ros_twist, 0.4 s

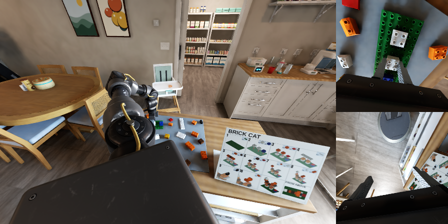R 364 -130 370, 0 0 -100, 0 100 0, 110. L 231 740 37, 0 0 -100, 34 94 0, 31. Base. Head 67 39. Camera 83 78 690, 30 72 -63, 92 -39 0

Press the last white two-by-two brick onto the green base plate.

right_twist: {linear: {x: 0.000, y: 0.000, z: 0.000}, angular: {x: 0.00, y: 0.00, z: 0.00}}
right_gripper: {position: 0.110}
left_twist: {linear: {x: 0.000, y: -0.001, z: -0.022}, angular: {x: 0.00, y: 0.00, z: 0.00}}
left_gripper: {position: 0.000}
cmd_vel: {linear: {x: 0.000, y: 0.000}, angular: {z: 0.000}}
head: {pan: 0.00, tilt: 0.00}
